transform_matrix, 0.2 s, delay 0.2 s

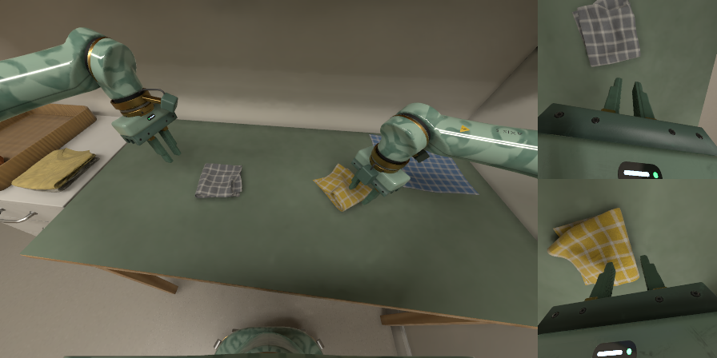R 480 -250 852, 4 3 -100, -91 -42 -5, 43. L 538 251 940, -4 -15 -99, -91 42 -3, 19. Base. Head 0 50. Camera 194 0 1253, 64 0 -77, 0 -100 0
right matrix: 0.422 -0.905 0.043 0.480 -0.906 -0.421 0.029 -0.250 -0.008 -0.051 -0.999 0.852; gripper: 0.043
left matrix: -0.423 -0.905 -0.041 0.538 -0.893 0.424 -0.150 0.251 0.153 -0.027 -0.988 0.940; gripper: 0.019
base: 0.000 0.000 0.000
head: 0.000 0.874

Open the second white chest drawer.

right matrix: 0.423 -0.905 0.043 0.481 -0.906 -0.422 0.029 -0.250 -0.008 -0.052 -0.999 0.832
base: 0.000 0.000 0.001
